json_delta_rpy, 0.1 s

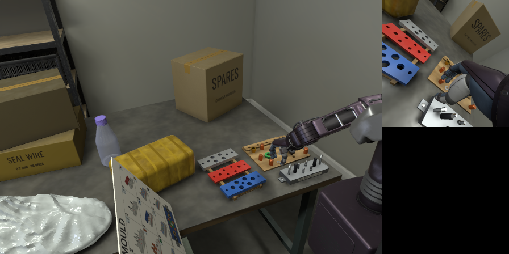R 480 -34 84, 4 -1 -100, 98 19 4, 33, tips 13 17 105, 20 62 106, 6 63 106, -8 34 55, -18 32 50. Base. Camera -256 405 741, 84 -14 -52, -20 -98 -7

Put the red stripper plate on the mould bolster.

{"arm": {"position": {"x": 4.5, "y": 13.4, "z": -2.5}, "grip": 0.50, "middle": {"middle_x": 0.0, "middle_y": 1.4, "middle_z": 0.0}}}
